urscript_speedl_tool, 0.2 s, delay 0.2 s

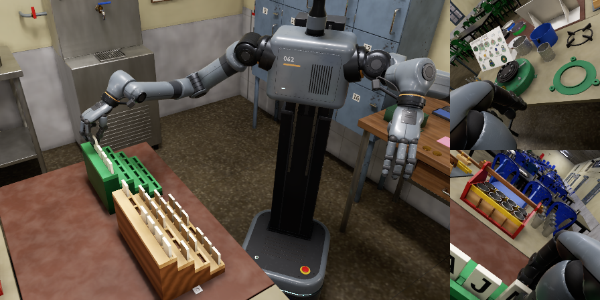R -448 745 1164, -13 98 -12, -81 -17 -56, 2, tips 16 37 123, 24 55 125, 6 55 124, -14 43 57. L 429 575 818, 0 100 0, 32 0 95, 96, tips 17 13 122, 29 -106 123, 6 -107 125, -18 -107 121. Camera 954, 1 56 83, 100 -1 0

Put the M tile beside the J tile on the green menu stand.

speedl(in_tool([-0.003, -0.005, 0.029, 0.00, 0.00, 0.00]), a=5) # right
rq_move(255) # right
set_thumb([-0.016, -0.083, 0.061]) # right
set_index([0.005, 0.050, 0.030]) # right
set_middle([0.000, 0.036, 0.030]) # right
set_ring([0.000, 0.000, 0.000]) # right
speedl(in_tool([0.000, 0.000, 0.000, 0.00, 0.00, 0.00]), a=5) # left
rq_move(0) # left
set_thumb([0.000, 0.000, 0.000]) # left
set_index([0.000, 0.000, 0.000]) # left
set_middle([0.000, 0.000, 0.000]) # left
set_ring([0.000, 0.000, 0.000]) # left
